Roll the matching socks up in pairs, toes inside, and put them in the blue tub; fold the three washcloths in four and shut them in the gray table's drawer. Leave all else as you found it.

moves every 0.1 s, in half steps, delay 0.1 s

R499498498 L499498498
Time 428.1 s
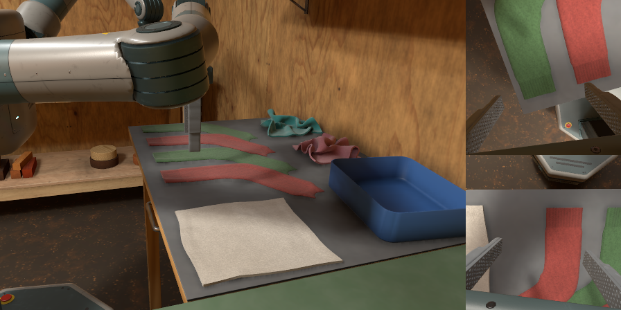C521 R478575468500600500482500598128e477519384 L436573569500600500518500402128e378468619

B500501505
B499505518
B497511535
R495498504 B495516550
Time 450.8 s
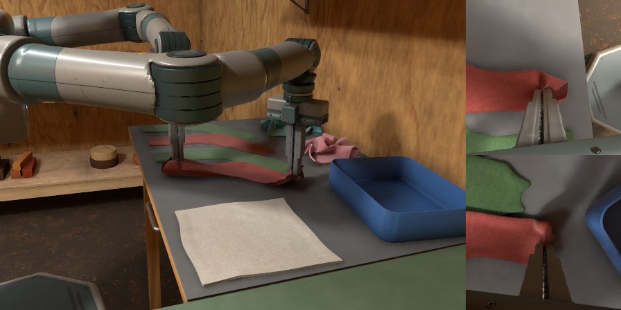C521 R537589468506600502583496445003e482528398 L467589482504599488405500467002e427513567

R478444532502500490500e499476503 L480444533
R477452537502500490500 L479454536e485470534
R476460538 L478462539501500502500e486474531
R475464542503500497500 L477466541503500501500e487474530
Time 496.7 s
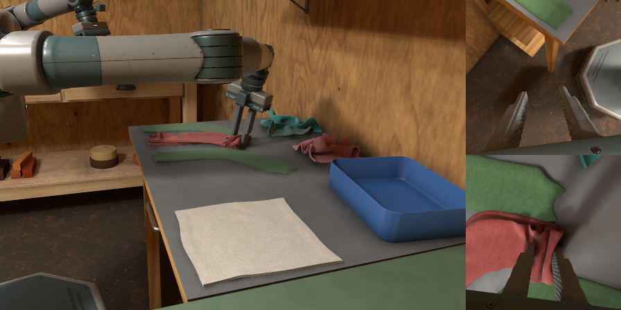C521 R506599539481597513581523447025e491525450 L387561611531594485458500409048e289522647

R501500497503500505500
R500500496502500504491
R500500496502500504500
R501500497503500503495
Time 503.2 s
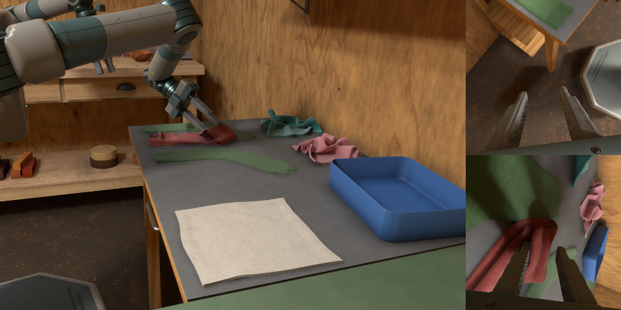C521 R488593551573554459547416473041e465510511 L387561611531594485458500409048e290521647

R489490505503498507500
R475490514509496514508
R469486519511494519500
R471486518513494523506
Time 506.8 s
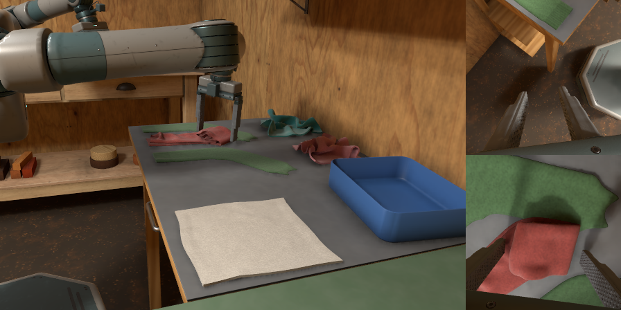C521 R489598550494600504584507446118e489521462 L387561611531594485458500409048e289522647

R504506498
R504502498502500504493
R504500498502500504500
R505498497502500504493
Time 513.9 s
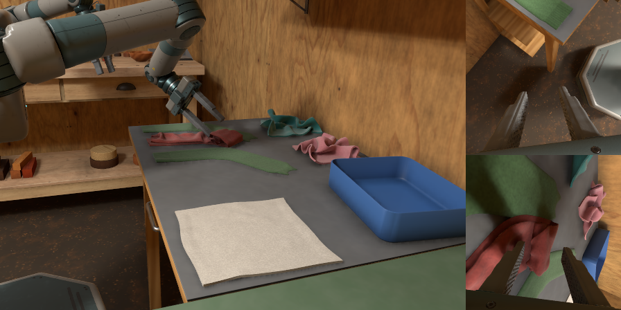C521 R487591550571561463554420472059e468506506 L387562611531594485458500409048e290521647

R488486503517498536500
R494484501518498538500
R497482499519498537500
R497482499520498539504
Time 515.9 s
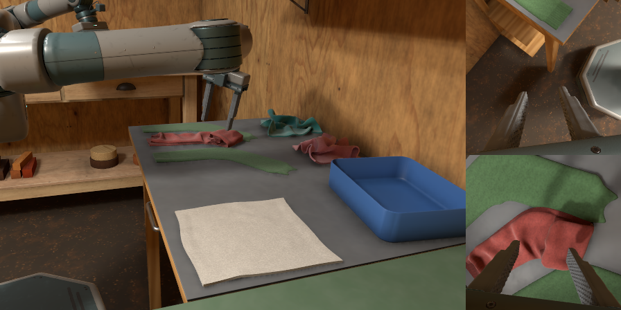C521 R489588545476596512586527456075e491523451 L387561611531594485458500409048e289521647

hold
hold
hold
hold
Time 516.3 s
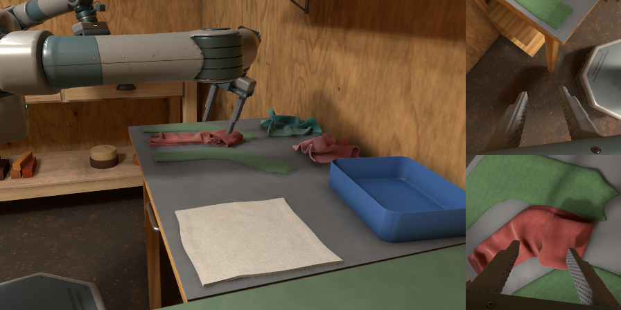C521 R489588544472595515584531457075e491524450 L387561611531594485458500409048e289521647

R500498496
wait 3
R521502493503504505500
R541504488505508511500
R555508486508510516500
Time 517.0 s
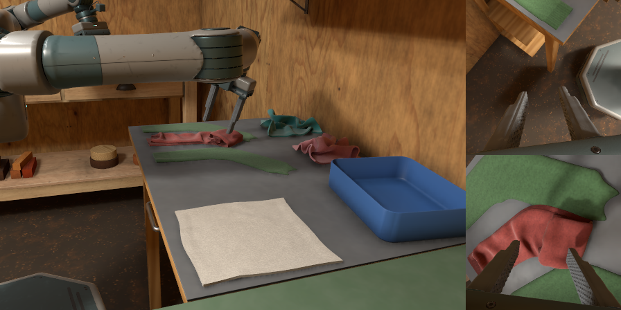C521 R491588544472595516584532456075e491525449 L387561611531594485458500409048e289521647

R551510487510512517500
R538512491510510517500
R524512495509510515500
R514518498509506514500
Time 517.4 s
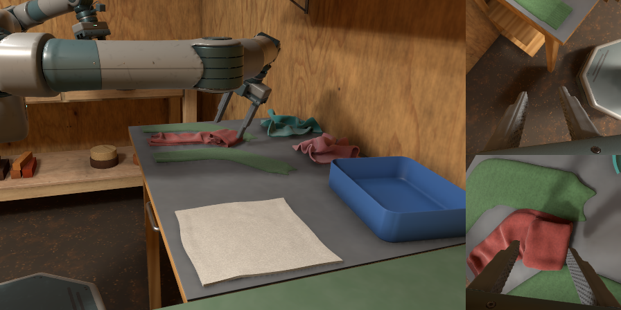C521 R499590542463590522577543453075e492529448 L388561611531594485458500409048e289521647

R508522498508506512500
R502524499507504510500
R500520500506504508489
R498514501
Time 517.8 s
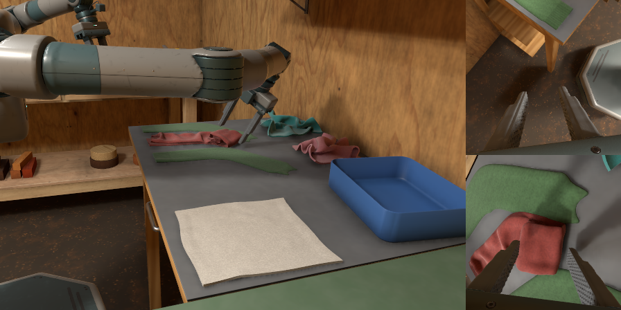C521 R500594542458587527572550452072e492534447 L387561611531594485458500409048e289521647

R496510502503500503493
R494506501
R494506501500500500492
R492506502500500500500
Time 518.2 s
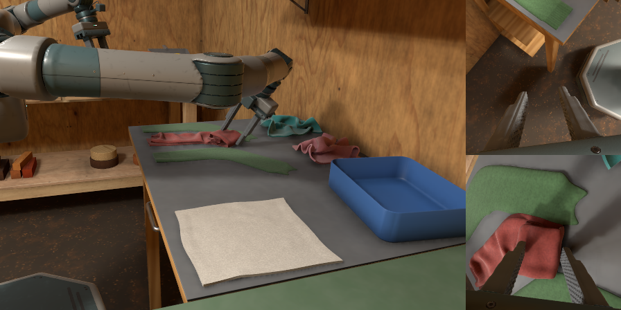C521 R500596543456585529571552453048e491535447 L387561611531594485458500409048e289521647

R492504502500500500490
R492504502500500500490
R496504500500500500493
R497504499
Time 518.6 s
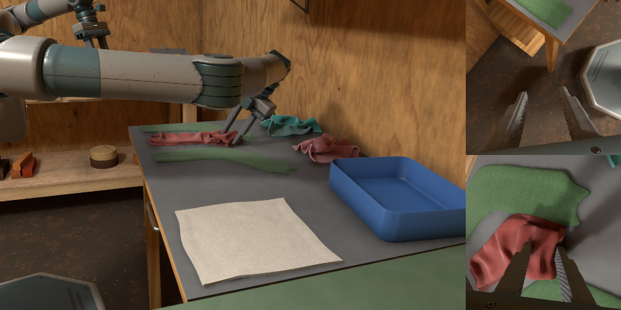C521 R499597543456585528571552453031e491536447 L387561611531594485458500409048e289521647

R497504499500500500492
R499504498
R499504498499500498492
R499504498
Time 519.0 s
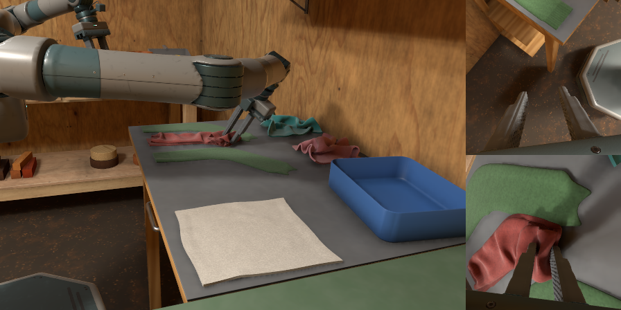C521 R499598543456585528571552453015e491536447 L387561611531594485458500409048e289521647

R499504498501500497494
R499504498
R499504498499500498495
R499504498499500498495
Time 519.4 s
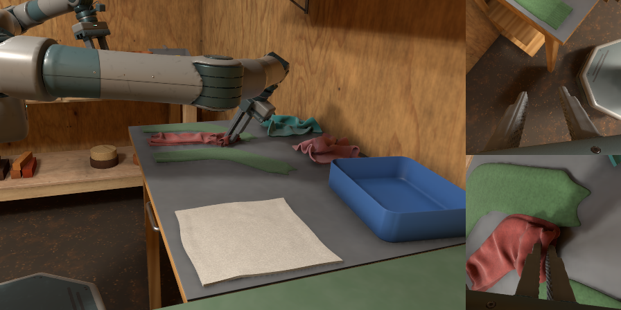C521 R499598543457586528572551453006e491537447 L387561611531594485458500409048e289521647

R499504498
hold
hold
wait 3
R499490498492500488500e501470513
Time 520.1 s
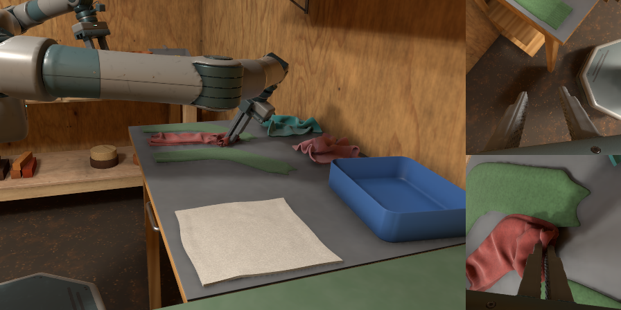C521 R499599543458586528572550453006e491537447 L387561611531594485458500409048e289521647

R497478499485498476500e500448520
R494468501478498466500
R492466502476498463500
R492468502475496461500
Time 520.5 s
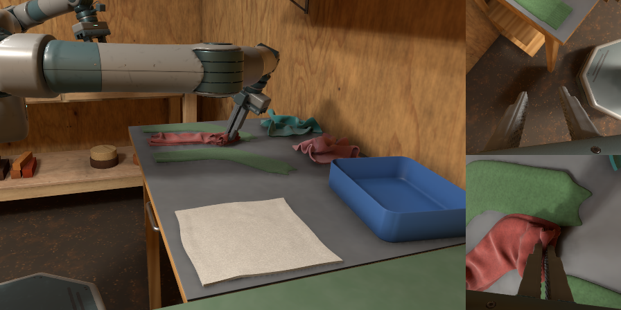C521 R498595544471594518579534449006e491527450 L387561611531594485458500409048e289521647

R493472503477496460500
R491474504477494460500
R491474504477494460500
R489476505478494462500
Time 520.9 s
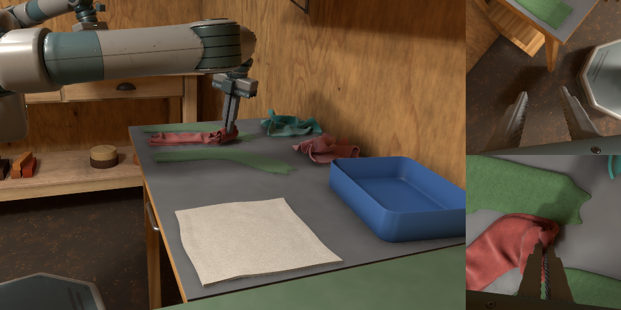C521 R497591545493600505585509449006e490517457 L387562611531594485458500409048e289521647

R489476505478494462500
R489482505478494462500
R487484506477494460500
R486488504479492459500
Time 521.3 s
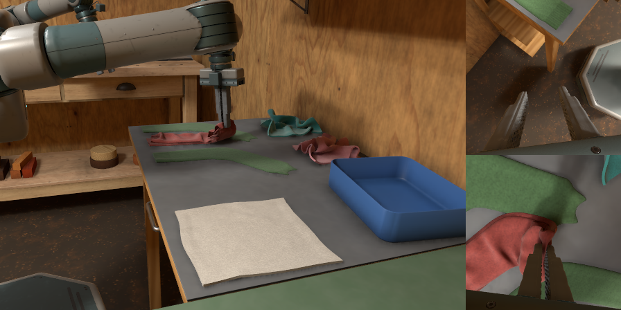C521 R495588546514599493586484452006e487510466 L387561611531594485458500409048e289521647

R485490505480490461500
R483492506481488460500
R482494508481488460500
R480494509481488460500
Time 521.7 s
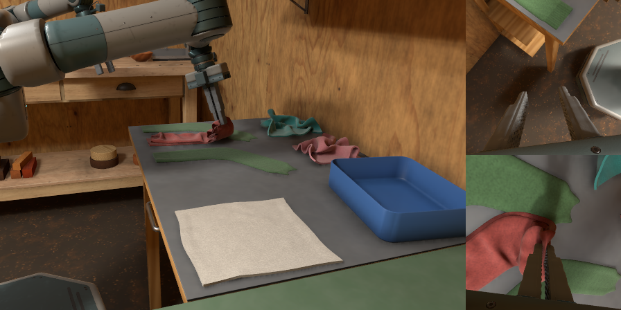C521 R492587547537592484583460460006e483504477 L387561611531594485458500409048e289521647

R478494510481488460500
R476494509481488460500
R476494509484488461500
R483494506489492472500
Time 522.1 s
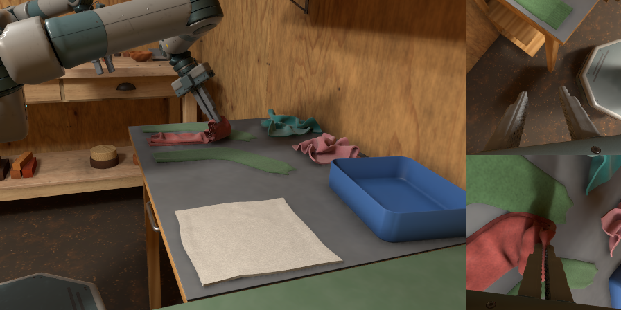C521 R489587549557579478573439471006e477502489 L387562611531594485458500409048e290521647

hold
hold
hold
hold
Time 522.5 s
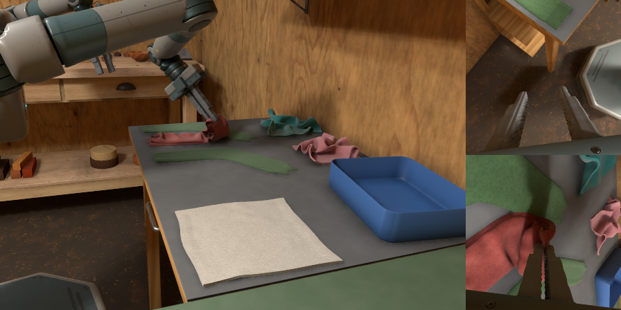C521 R488586550563574477570433474005e475501493 L388561611531594485458500409048e290521647

hold
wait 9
R487502500496494491500
R477508502493490481500
R469512505492486473500e465504558
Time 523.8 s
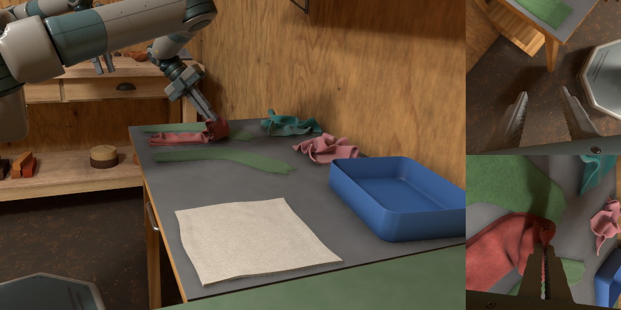C521 R486587550566572478568430476005e473501495 L388561611531594485458500409048e290521647

R469514505491484471500
R470518503492484473500
R472522502494484477500
R476526500494486478500
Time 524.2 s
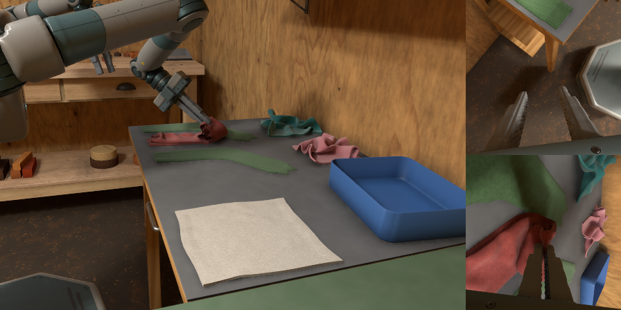C521 R481590551578560481558420486005e468503504 L387562611531594485458500409048e290521647

R479526499495488480500
R484520499498490486500
R490510498498494492500
hold
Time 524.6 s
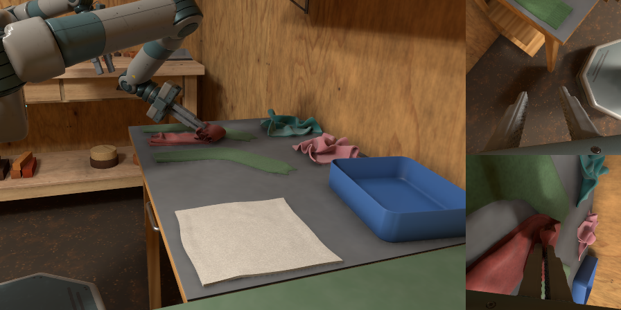C521 R479594551584552485551415490005e465506510 L387562611531594485458500409048e290521647

hold
hold
R499498498500500500510
R499494498501500502523
R499490498
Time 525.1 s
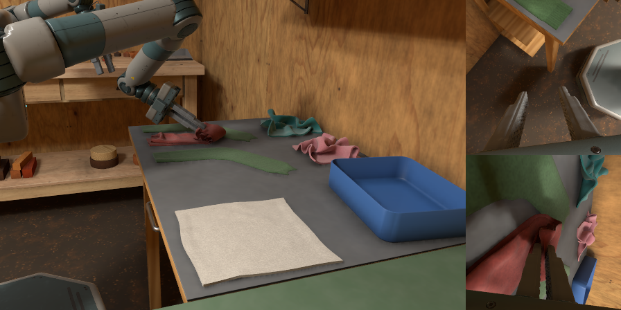C521 R479594551584552485551414491028e465506510 L387561611531594485458500409048e290521647

R499486498502500504511
R488486499502500510500
R478484501503500516511
R467480504504500522500
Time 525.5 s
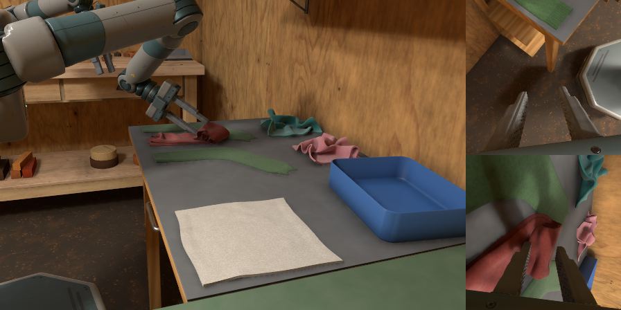C521 R478592552582555485554416490050e466504508 L387562611531594485458500409048e290521647

R464478503505500526500
R470478503506500532500
R482480499507500539506
R493480499507500543500
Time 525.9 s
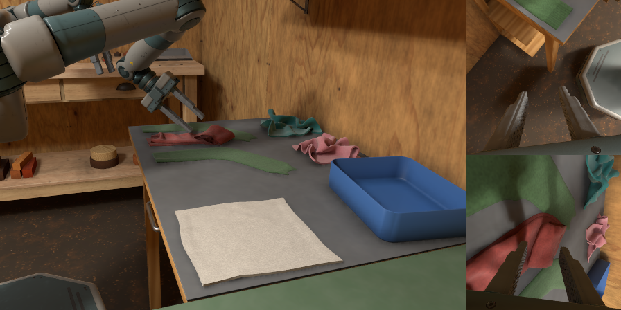C521 R473589553573567487566426488057e469500501 L387562611531594485458500409048e290521647

R497478497508500545500
R501478497509500544500
R501478497509500544507
R504480498510500546500
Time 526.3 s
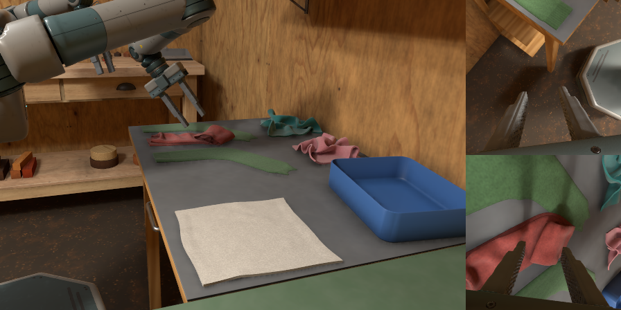C521 R472586552554583490582445485064e476499488 L387561611531594485458500409048e290521647

R505484497508500547500
R507490497508500547500
R509494496509500544504
R511498495509500544500
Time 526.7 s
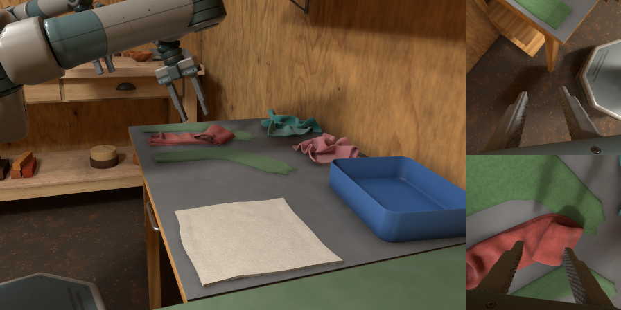C521 R473584552531595494594469483067e482503477 L387561611531594485458500409048e290521647

R515500493509500544500
R519500493509500544500
R524500491509500544504
R529502491509500544500
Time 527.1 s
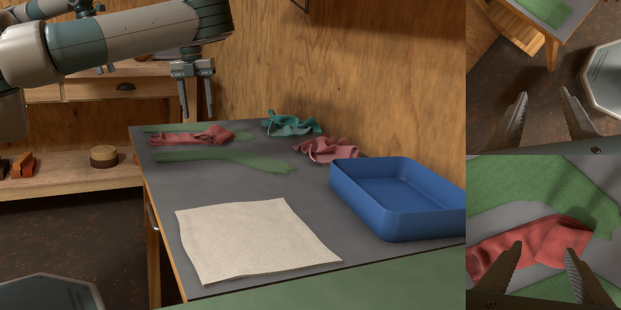C521 R476584552506600499598494482071e487510468 L387561611531594485458500409048e289521647

R533504489508500545500
R537504489508500545500
R539506489508500545504
R542508487509500544500
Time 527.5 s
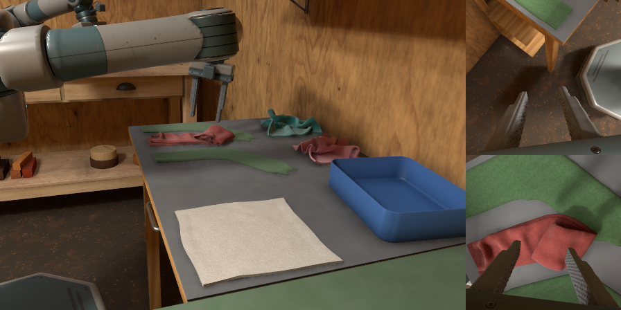C521 R481584551480598503596520482075e489518463 L387561611531594485458500409048e289521647

R542510487509500542500
R532506488508500532500
R516504492
hold
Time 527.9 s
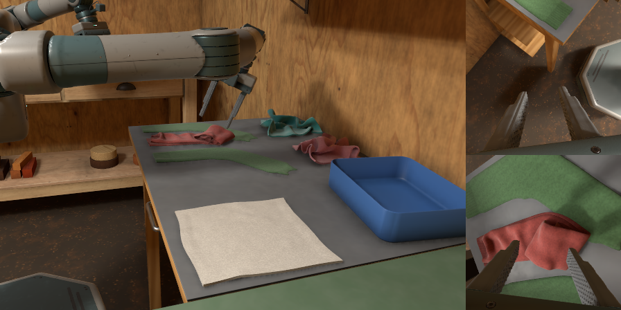C521 R488586549459591508589542484075e490526462 L388562611531594485458500409048e289521647

hold
hold
hold
R499502498495510489513
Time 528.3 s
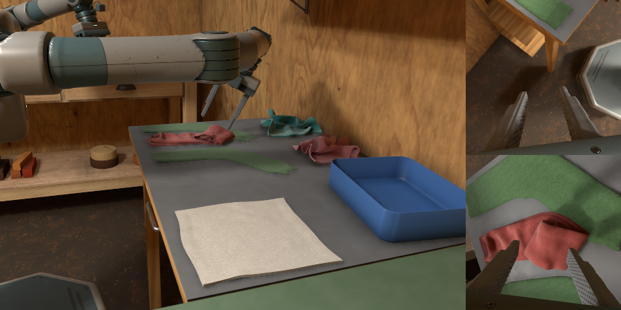C521 R488586549458590508589543484075e490526462 L387561611531594485458500409048e289521647

R499506498493518479526
R498510496492526473500e501468488
R498512496491528471513
R500516496490528469500
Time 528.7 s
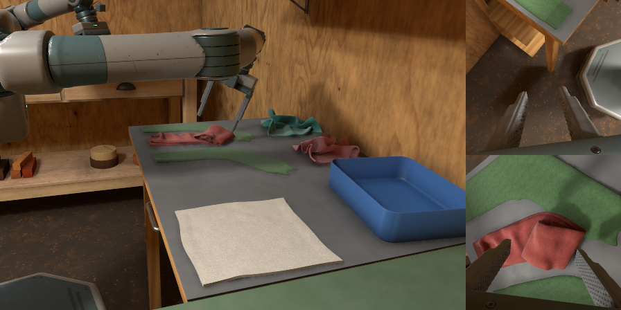C521 R488588549469595508591532474114e490522460 L387561611531594485458500409048e289521647

R503516497490528469505
R503518497493524475500
R501520497495516480500
R498526496496510486500
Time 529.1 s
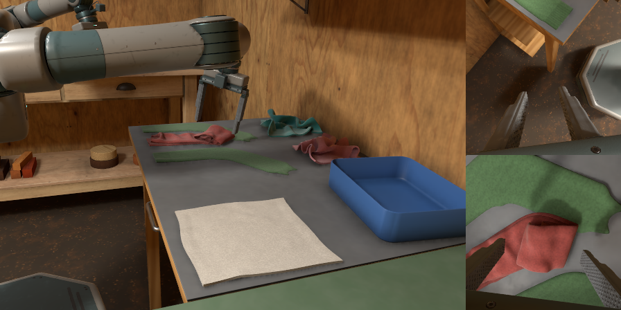C521 R488590549485599506590516459119e490518460 L387562611531594485458500409048e289521647

R497530497496506491500
R497534497497504493500
R498532496497502495500
R498526496497502495500
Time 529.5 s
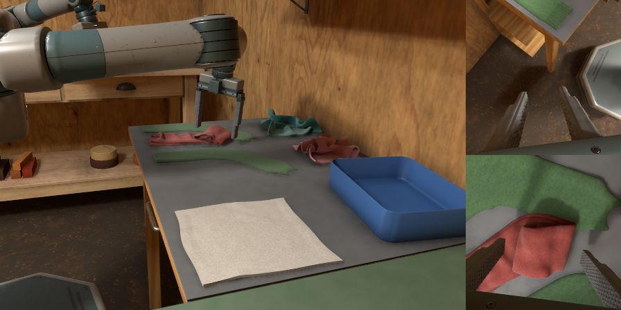C521 R488596549491600504589510455119e489519461 L387562611531594485458500409048e289521647

R501520497497502495493
R503512497
R506504495499502498486
R513500490500504500500
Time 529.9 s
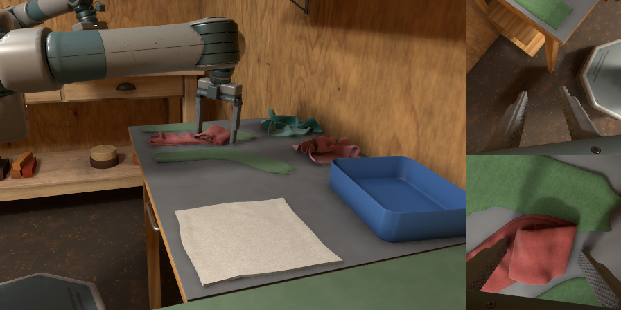C521 R488599548494600503589507454103e489520462 L387561611531594485458500409048e289521647

R518498487501504502491
R524500485
R526498484503504501492
R527498483
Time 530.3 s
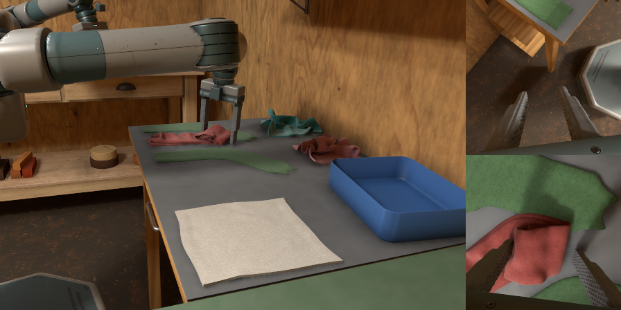C521 R491599547493600503588508453086e490520460 L387561611531594485458500409048e289521647

R526498486503504501492
R525498486
R519498489501502502493
R516498488501500502500
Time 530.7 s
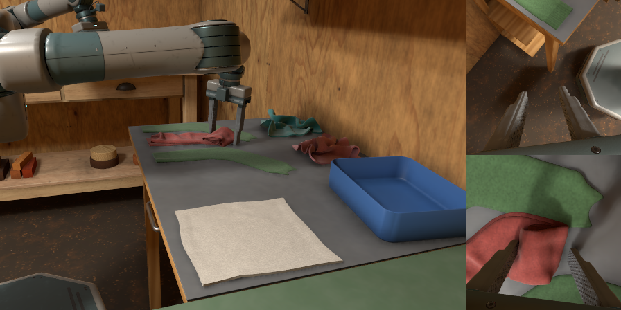C521 R496599545493600505587509451071e490521457 L387561611531594485458500409048e289521647

R515498489502500504492
R513500490502498504500
R513500490502498504492
R511500490
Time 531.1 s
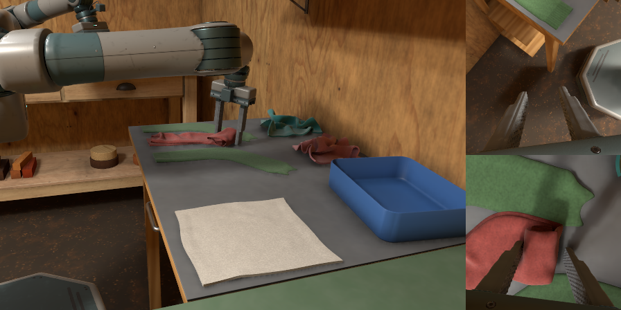C521 R498599543491599505587511451055e491522456 L387561611531594485458500409048e289521647

R511498490502498504493
R509498491
R509498491503498503500
hold
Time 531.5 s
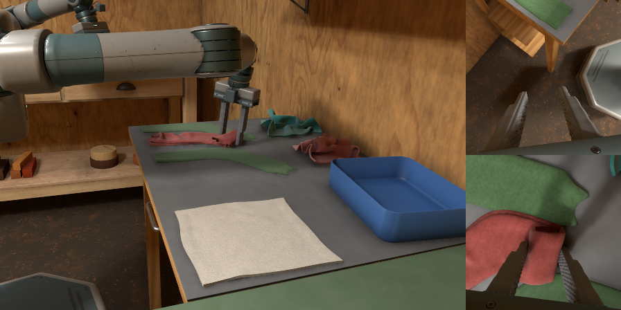C521 R500599542489599506587513452049e491523455 L387561611531594485458500409048e289521647

hold
hold
hold
R496496502503502505509
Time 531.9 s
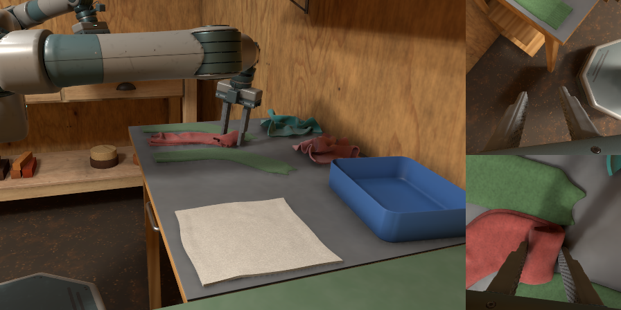C521 R501599542488599507587514453049e491523454 L387561611531594485458500409048e289521647

R493492503505502511517
R491490504509504515500
R490488502510502517509
R490488502512502521500
